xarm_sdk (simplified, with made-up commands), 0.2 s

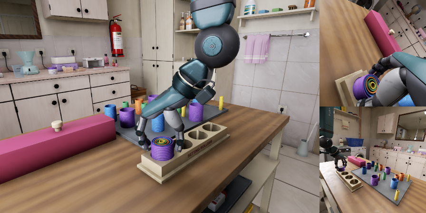R 428 163 60, 1 -9 -100, 87 49 -4, 61, tips 15 9 124, 24 84 125, 7 85 125. Camera 138 417 274, 72 -62 -30, -66 -75 -2
arm.set_servo_cartesian([427.8, 163.0, 60.3, -177.8, 4.8, 119.3])
arm.set_gripper_position(536)
arm.move_thumb(15.0, 8.8, 124.4)
arm.move_index(24.0, 83.9, 125.4)
arm.move_middle(6.9, 84.7, 125.4)

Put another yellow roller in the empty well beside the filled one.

arm.set_servo_cartesian([427.9, 161.5, 79.8, -177.8, 4.7, 119.0])
arm.set_gripper_position(413)
arm.move_thumb(15.0, 17.8, 124.3)
arm.move_index(24.0, 74.9, 125.4)
arm.move_middle(6.9, 75.7, 125.4)
